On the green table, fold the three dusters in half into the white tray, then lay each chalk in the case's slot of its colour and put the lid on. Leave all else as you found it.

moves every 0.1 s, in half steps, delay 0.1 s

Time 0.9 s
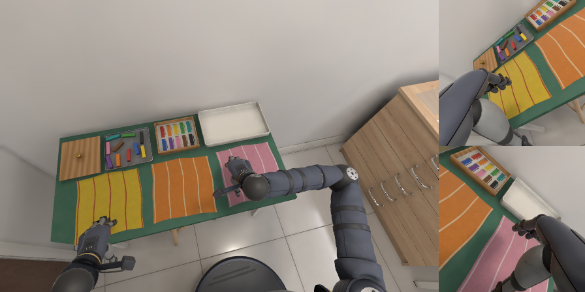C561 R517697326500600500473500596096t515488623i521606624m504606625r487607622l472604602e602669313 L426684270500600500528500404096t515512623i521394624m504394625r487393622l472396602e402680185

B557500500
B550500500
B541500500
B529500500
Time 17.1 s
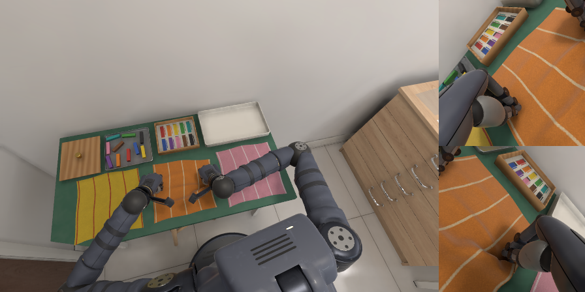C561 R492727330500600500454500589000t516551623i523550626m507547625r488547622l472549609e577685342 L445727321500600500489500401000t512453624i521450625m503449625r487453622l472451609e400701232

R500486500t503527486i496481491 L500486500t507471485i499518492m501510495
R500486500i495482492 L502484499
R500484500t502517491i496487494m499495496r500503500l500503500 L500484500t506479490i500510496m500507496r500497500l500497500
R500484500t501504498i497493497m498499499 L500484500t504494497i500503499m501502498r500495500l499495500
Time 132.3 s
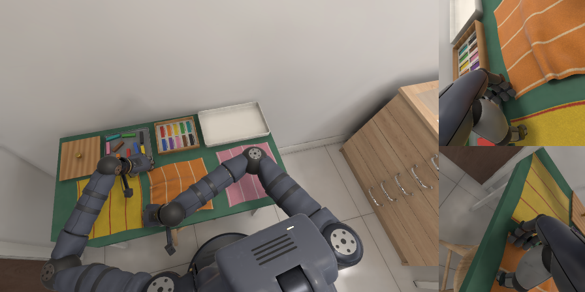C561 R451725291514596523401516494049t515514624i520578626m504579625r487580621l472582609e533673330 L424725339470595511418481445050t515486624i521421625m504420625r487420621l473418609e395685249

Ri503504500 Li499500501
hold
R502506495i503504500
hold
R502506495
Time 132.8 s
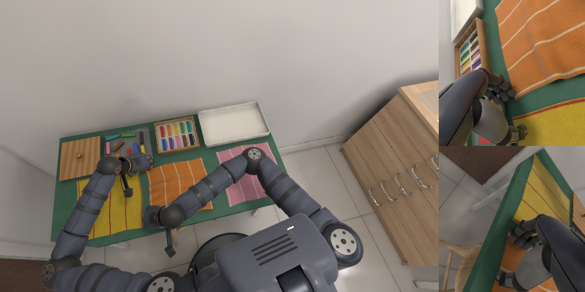C561 R451725290514596522401516494050t515514624i521579625m504579625r487580621l472582609e533673329 L423725340469594512419480445050t515486624i521421626m504420625r487420621l473418609e395685248

R503506490 L496506501i499499500
R502506487i502503501
R502506482
R503506484
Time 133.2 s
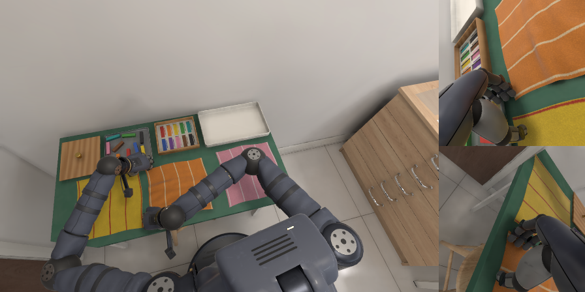C561 R452725288514596522401516494050t515514624i521580625m504579625r487580621l472582609e532673329 L423725340469594512419480445050t515486624i521421626m504420625r487420621l473418609e395685248

hold
Li500499500
hold
Ri502502501
hold
R501508497 Li500499500
R501502497 L496500501
R504494499i502502500 L496490499
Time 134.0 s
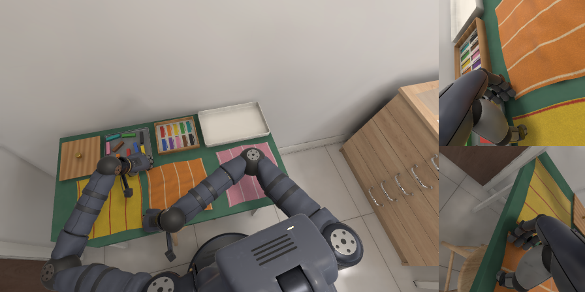C561 R452725287514596522401516494050t515514624i521580626m504579625r487580621l472582609e532673329 L423725340469594512419480445050t515486624i521421625m504420625r487420621l473418609e395685248

R506482498t500499500i501502500m500501500r500501500l500501500 L499478496t500501500i500499500l500499500
R507468502i499501499 L504466492
R513466508500502500500i498499499l500501500 L507466491499498498500m500499500r500499500l500499500
R519472517496508501500 L508476487499494496500t500501500
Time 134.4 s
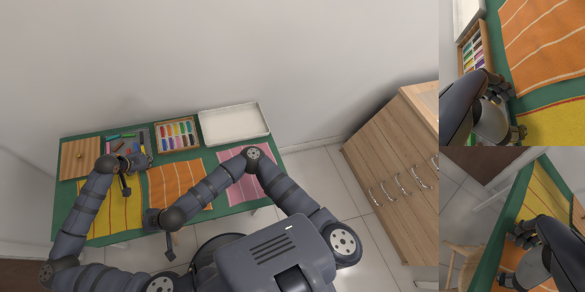C561 R453721287515596522402517493052t515514624i522582626m504580625r487581621l472582609e532670329 L423720339468594512419480444051t515486624i521420625m504420625r487420621l473418609e394683248

R526482525494516502500t500499500m500501500r500501500l500501500 L509484484497488492500t500501500l500499500
R538488536493522505500e543512525 L511488483496482489500
R544492542492526507500t500499500i500501500m500501500l500501500e552514528 L512490481495478487500t500502500i500499500m500499500r500499500l500499500
R549494544492528507500e559510530 L514492478495476487500t500501500
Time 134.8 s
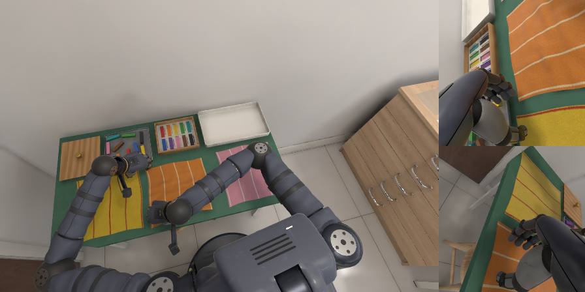C561 R459716292515597517401515503053t515513624i521581625m504581625r487581621l472583609e539670334 L425716335473596508423483438052t515487624i521419625m504419625r487419621l473417609e394682246

R549494544492528507500t500499500m500501500r500501500l500501500 L515494476495476487500t500501500i500499500m500498500r500499500l500499500e494488477
R547494545491528505500i500501500 L515494476495476485500t500501500e493486475
R547496545491528505500t500498500i500501500m500502500r500502500l501501500 L515494476495476485500i500499500r500499500l500499500
R547496545491528505500m500501500 L515496476495476485500t500501500
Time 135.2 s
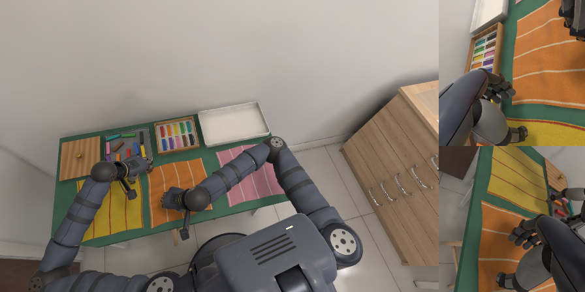C561 R469715302512599507403510524054t515512624i521582625m504582625r487582621l472584609e553672340 L429715330482598500435489425055t515488624i521418625m504418625r487418621l472415609e392679241

R547496545491528505500i500501500m500501500l500501500 L514498478495478487500t500501500i500498500m500499500r500498500l500499500
R545498544492528507500 L516500480495478487500t500501500i500499500
R537502540494526506500 L514502480498476488500
R526504531499528503500 L513504483502476493500
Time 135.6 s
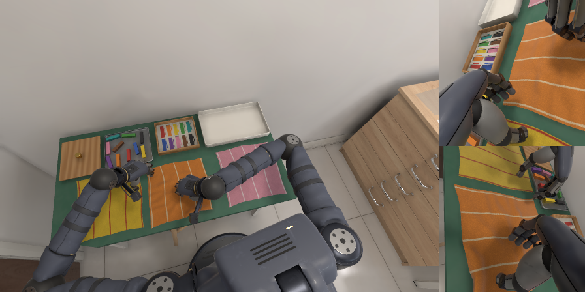C561 R479714311507600499410507544057t514511624i521583625m504583625r487584621l472586609e567674344 L432714325494600495448492415057t515489624i521417625m504417625r487416621l472414609e391678236

R517506526503530501500t501499500i500501500m500501500 L514506485503476497500t500501500i500499500
R514510523503528501500 L514510485502474499500
R514512523503528503500 L516510486502474499500
R513512525503530503500e503518497 L515510488504474499500
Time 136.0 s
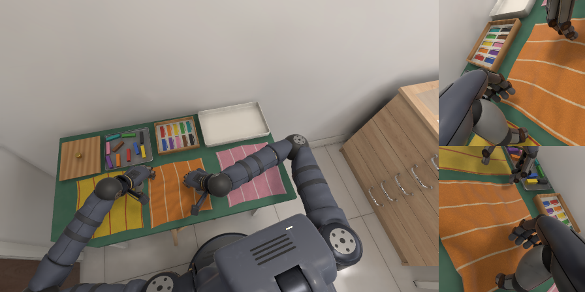C561 R484716318504600497422505562058t515510624i521583625m504583625r487584621l472586609e572675344 L436716321498600495465495406058t515490624i521416625m504417625r487416621l472414609e391676231

R512512523503530501500r500501500l500501500e499518496 L515512488504474499500m500499500l500499500
R512514523503530501500e497510497 L514514487504474499500
R510514524503530501500 L514514487504474501500
R510512524503530503500 L515512488504474501500
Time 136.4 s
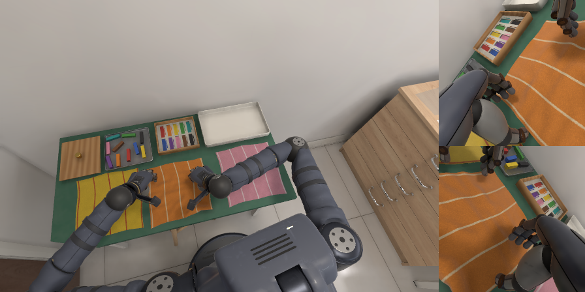C561 R487719323502600498438503578058t515510624i521584625m504584625r487584621l472587609e572678343 L439718319500600498485498401059t515490624i521416625m504416625r487416621l472413609e391675228

R510510518503524503500t500499500i500501500m500501500 L514510491502476499500t500501500r500499500
R509508514503518501500e496496499 L510508492502482499500
R505506509502512499500e494486502 L507504495502490499500
Re496492501
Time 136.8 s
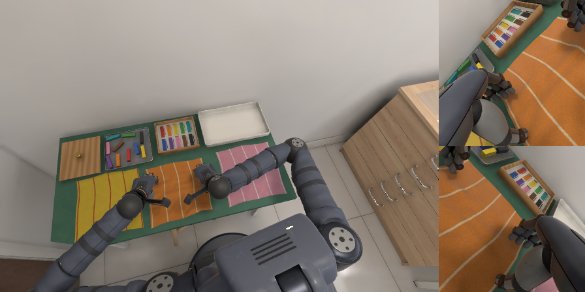C561 R489721327500600500454500589060t515510624i521584625m504584625r487584621l472587609e572679343 L442721317500600501502501400059t515490624i521416625m504416625r487415621l472413609e391677228

hold
hold
R500506500 L499508503498500501500
R498514501 L499516503
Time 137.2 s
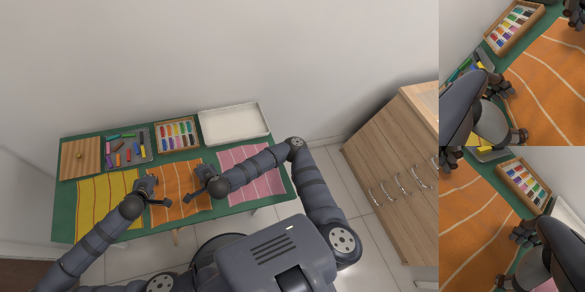C561 R489721328500600500456500590060t515509624i521584625m504584625r487584621l472587609e572678343 L442721316500600501504501400059t515491624i521416625m504416625r487415621l472413609e391677229

R498518501 L501520502
R500518500 L500520500
R502518499 L500518500
R502516499 L500516500
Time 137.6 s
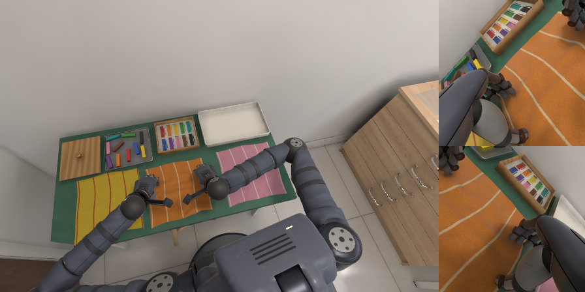C561 R489725328500600500456500590060t515509624i521584625m504584625r487584621l472587609e572680343 L442725317500600500504500400059t515491624i521416625m504416625r487415621l472413609e392679229

R500512500 L500512500
R500508500t500501500i500499500r500498500l500497500 L500508500t500499500r500504500l500504500
R501508497t500509500i500496500m500498500r500494500l500494500 L499506498t501492500i500504500m500502500r500506500l500506500
R501508496497498499500t501516499i500492500m500496500 L501506496497502499500t501484499i500508500m500504500
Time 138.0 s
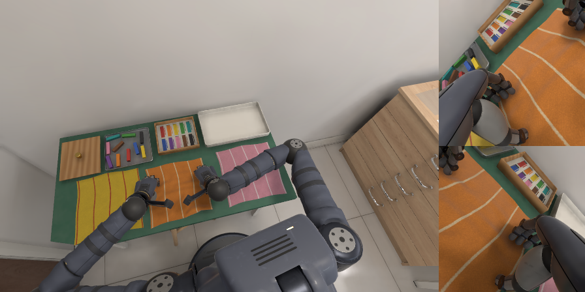C561 R489727328500600500456500590060t515509624i521584625m504584625r487584621l472586610e572681343 L442727317500600501504501400060t514491624i521416625m504416625r487416621l472414610e392679229

R501508496t501522497i500489499m500493499 L501506496t502478497i500511499m500506499
R501508496500498500500t501521497i500490499m500491499r500497500l500498500 L501506496500502500500t502480497i500511499m500508499r500503500l500503500
R502508493t501515497i500490499m500489499r500495500l500495500 L502506493498502501500t501487497i500512498m500509499r500506500l500506500
R503508490497496499500t500506499m500491500r500493500l500493500 L501506491498502501500t500497500i500511499m500507500r500508500l500507500
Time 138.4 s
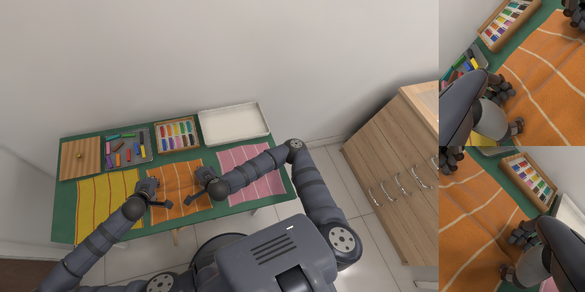C561 R489727328500600501455499589036t516528622i521577625m504582624r487578621l472580609e572681343 L442727317500600501503501400035t516471622i521421625m504421624r487421621l472420609e392679228

R503506490497496499500t500499501r500493500l500493500 L501506491497504499500t499503501i500508499r500507500l500506500
R503508490t500496502m500497501 L501504491t499505502i500506500r500505500l500504500
R503508490497498499500t500494502i500494500r500499500l501499500 L501506491t499506501i500504500r500501500l500501500
R504508488t499492501i500496500r500501500l501501500 L501506491498502501500t499507502m500500501r500498500l501499500
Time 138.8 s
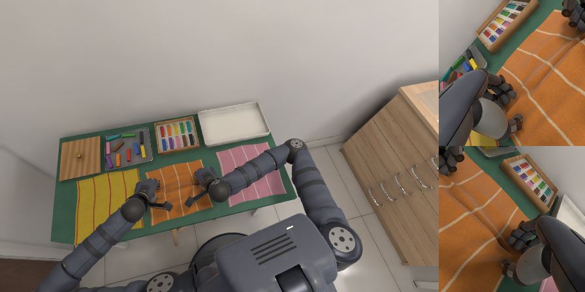C561 R489727327499600501454499589027t516532622i521575625m504573625r487570621l472572609e572681343 L442727315500600501501501400028t516470623i521426625m504428624r487430621l472428609e392678227

R504508488497496497500t499490501i500499500r500503500l500503500 L501506491t499507501i500503500r500497500l501497500
Rt499494501i500497500m501500500r500501500l500501500 L503506490t500504501i500499500m500502501r500499500l500499500
R503508490t500503500m501498500r500498500l500498500 L503506490497504499500t500496500i500503500m500502500r500503500l500502500
R502508489497496499500t501512498i500493499m501496499 L503506490t501487497i500507499m500504499l500503500
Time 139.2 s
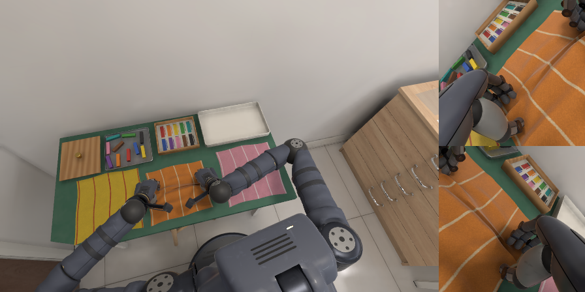C561 R489727326500600501452499588035t515525623i521574625m503576625r487572621l472574609e572681343 L442727315500600501500501400034t515475624i521425625m504427625r487428621l473426609e391677226

Rt502518496i500488498m500494499 Lt502481495i500511498m500506498
Rr500499500l500499500 Lt501487496m500507498r500502500l500502500
Rt500507498m500497500r500498500l500498500 Lt500497500i500506500m500503500l500503500
Rt499498501i500492499r500497500l500497500 Lt499505502i500503500r500503500l500503500
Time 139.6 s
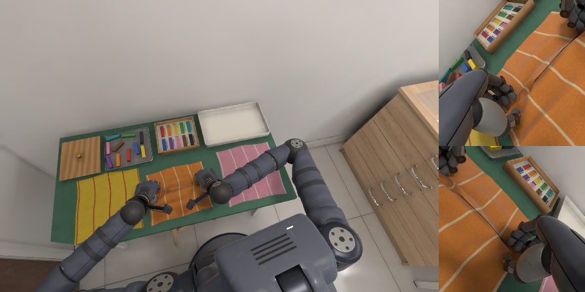C561 R489727325499600501451499587015t517541620i521572625m504570624r487569621l473572610e573681343 L443727314500600501498501400012t517458620i521430624m504432624r487432621l473429609e391677225

Rt499494502i500494499r500497500l500497500 Lt499507503i500502500l500503500
Rt499492503i500496500r500497500l500497500 Lt499506502r500503500l500503500
Lt500504502i500502500
Rt500495502i500497500 Lt500504501i500501500
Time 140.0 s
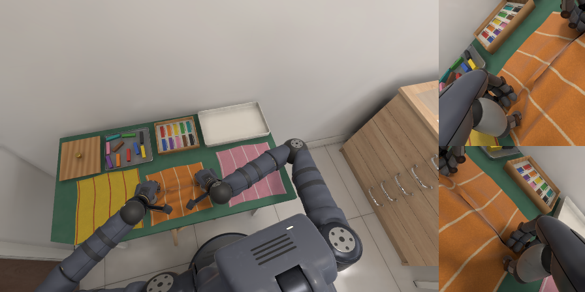C561 R489727325499600501451499587017t516538622i521571625m504569624r487566621l472568610e573681343 L443727314501600501498501400018t515464622i521430625m504432624r487435621l472433610e391676225

Rt500496501 Lm500500501
Rt499489501i500499500m500501501r500506500l500506500 Lt500503500
Rt499488501 Li500501500
R503506497t499488501 L499502498
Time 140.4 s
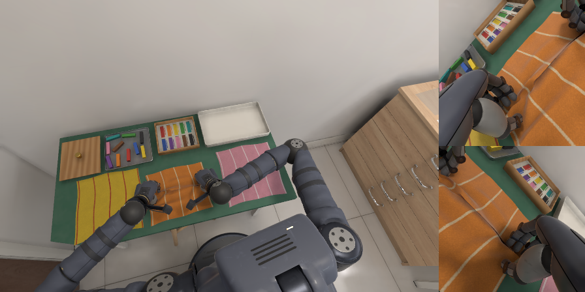C561 R489727325499600501451499587023t515532623i521571626m504569625r487566621l472568610e573681343 L443727314501600501498501400021t515468623i521430625m504432625r487436621l472434610e391676225

R501500497t500490501i500498500m500501500 L499496498t500502501
R501494497t500491501i500499500m500502500r500501500l500501500 L499492498498500501500i500501500
R502490499 L499490498t500504501i500499500m500499500r500497500l500497500
R500490500503500501500t500501500 L501490497503500501500t500506500m500497500r500494500l500494500
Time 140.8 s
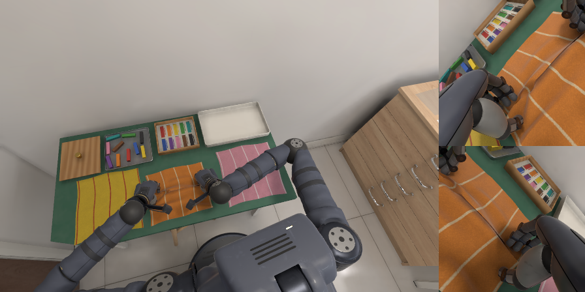C561 R490726324500600500451500587036t515519624i521571626m504570625r487571621l472573610e572680343 L443726313500600500498500400024t515470624i521431625m504432625r487436621l472434610e391676225

R499496498510500505500t500504500 L501494497511500500500t500507500m500496500r500493500l500493500
R499502498511500507500 L499502498513500500500
R499508498506500504500t500503500 L501508497508500499500m500499500
R500512500 L502512499
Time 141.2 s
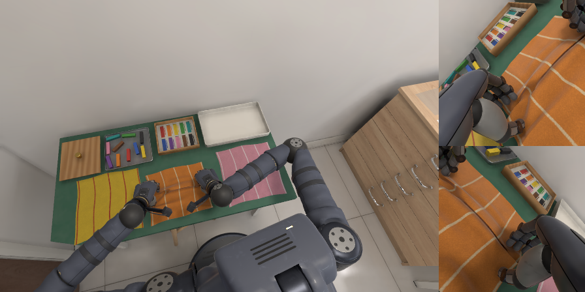C561 R489725324497600505451494587035t515521625i521571626m504572625r487571621l472573610e572680343 L443725313500600506498506400033t515477624i521429625m504429625r487429621l472427610e391674223

R500512500 L501510502
R501510502t501504499i500498499r500494500l500494500 L499506503t500496500m500501500r500505500l500505500
R499510504502500499500t501510498i500494499m500498499 L499506503t501488498i500505499m500503499
R498510507t502519496i500490498m500495499 L499506504500500500500t502478494i500510498m500506498
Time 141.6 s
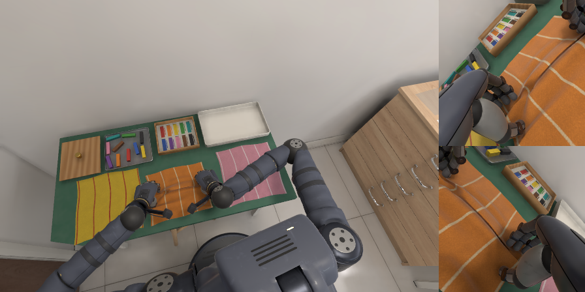C561 R489726324497600506451493587033t514522624i521570625m504572625r487570621l472572610e572681343 L443726313500600508498508400034t515478624i521429625m504429625r487430621l472428610e391674222

R497510510503502501500t503529491i499487496m500493498 L499506509502500499500t503468489i500515496m500508497r500502500l500502500
Rt504532489i499487496m500493498r500499500l500499500 L498504507502500499500t503476491i500513497m500508498r500503500l500502500
R498502505503500501500t502520492i500490497m500493498r500497500l500496500 L499500504503500501500t501487495i500509498m500506499r500504500l500504500
R499500503503500501500i500490497m500495499r500496500 L501498502504500501500t501491497i499510498m500505500r500504500l500505500
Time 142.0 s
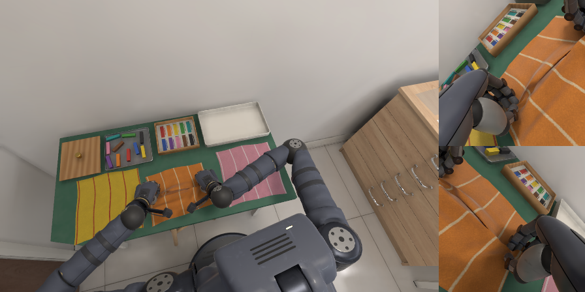C561 R489727326496600507452492587002t516544619i520559622m504565623r487565621l472567610e572681343 L443727314500600508498508400000t517451617i521440623m504437623r487434621l472432610e391675223

R499502503503500503500i500489497m500495499r500496500l500496500 L501500504t501495499m500504500r500505500l500505500
R499502503503500501500t501509497m500496500r500496500l500496500 L499502504502500499500t500500501i499507498r500505500l500505500
Rt501505498i500492498m500498500r500497500 Lt500504503i500504499m500501501r500505500l501504500
Rt500502500i499494499m500498500r500497500l501497500 L500500500t500507504i500502500m500499502l501503500
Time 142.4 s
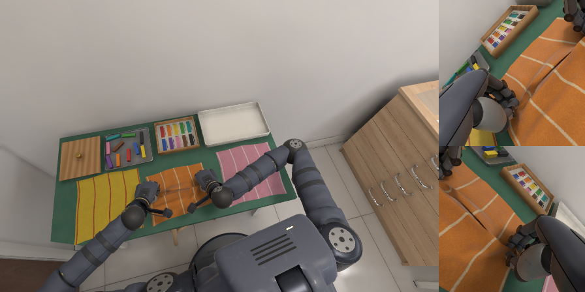C561 R488727326495599509452490587000t516546619i521559624m504561623r487561621l472562610e572681343 L443727315500599511498511401000t516449617i520442624m504442623r487440621l472438610e391675223

Rt500498502i499496500m500499501 Lt500509504i500501500r500502500l500502500
Rt499495503i500497500m500500501r500498500 Lt500521506i500495502m500494502r500493500l500494500
R500504500500500500500t500495503i500498500r500498500l500498500 Lt500522505i500494501m500495501
Rt500495502r500498500 Lt500520504
